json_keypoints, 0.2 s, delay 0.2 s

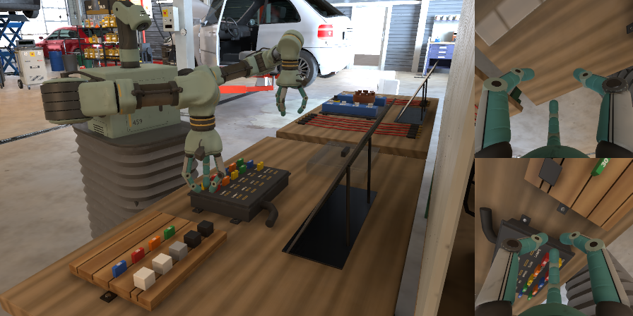R 507 -105 960, 0 0 -100, -97 -24 0, 24, tips 0 -20 147, 17 10 146, -17 10 147. L 360 441 1041, 0 0 -100, 24 -97 0, 71, tips 0 43 146, 37 -22 146, -37 -22 146. Base. Camera 1135 -645 1334, -65 68 -34, 72 69 -1
{"right": {"points": [506.6, -105.4, 1080.0, 528.0, -99.7, 960.1, 485.5, -109.9, 960.0], "thumb": [0.0, -19.8, 146.9], "index": [17.0, 10.1, 146.4], "middle": [-17.1, 10.4, 146.9]}, "left": {"points": [359.8, 441.0, 1161.1, 370.8, 396.7, 1041.2, 348.7, 484.8, 1041.1], "thumb": [0.0, 43.4, 146.5], "index": [37.5, -21.9, 146.3], "middle": [-37.5, -21.9, 146.3]}, "base": [0.0, 0.0, 0.000]}

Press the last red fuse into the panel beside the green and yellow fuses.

{"right": {"points": [530.4, -228.5, 1076.7, 551.7, -223.2, 956.7, 509.4, -233.5, 956.7], "index": [16.8, 10.2, 145.9], "middle": [-16.6, 10.4, 146.1]}, "left": {"points": [359.9, 440.9, 1161.1, 371.0, 396.5, 1041.1, 348.8, 484.9, 1041.1], "index": [37.8, -22.0, 146.3], "middle": [-37.8, -22.0, 146.3]}, "base": [-0.1, 0.2, 0.000]}
